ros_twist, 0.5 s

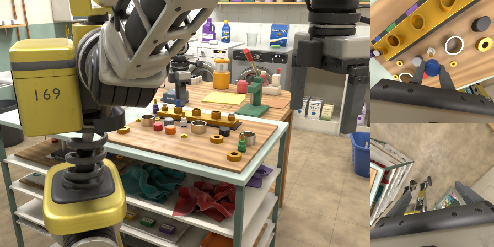R 341 -317 314, 0 0 -100, 0 -100 0, 110. L 360 451 122, 0 0 -100, 0 -100 0, 34. Base. Camera -26 -730 482, 31 89 -34, 95 -33 0

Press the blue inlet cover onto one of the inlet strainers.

right_twist: {linear: {x: 0.000, y: 0.000, z: 0.000}, angular: {x: 0.00, y: 0.00, z: 0.00}}
right_gripper: {position: 0.110}
left_twist: {linear: {x: -0.024, y: 0.232, z: -0.003}, angular: {x: 0.00, y: 0.00, z: 0.00}}
left_gripper: {position: 0.024}
cmd_vel: {linear: {x: 0.000, y: 0.000}, angular: {z: 0.000}}
